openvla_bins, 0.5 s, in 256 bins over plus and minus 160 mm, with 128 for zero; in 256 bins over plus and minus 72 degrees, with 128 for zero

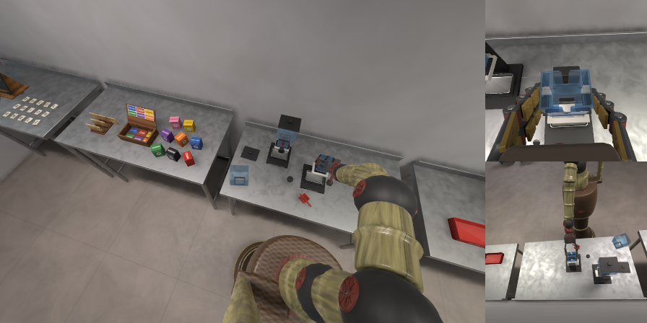R 496 8 1057, 19 -16 97, 96 25 -15, 73. Base. Camera 1929, 0 -49 -87

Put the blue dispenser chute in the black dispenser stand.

129 139 149 128 129 128 130 128 128 128
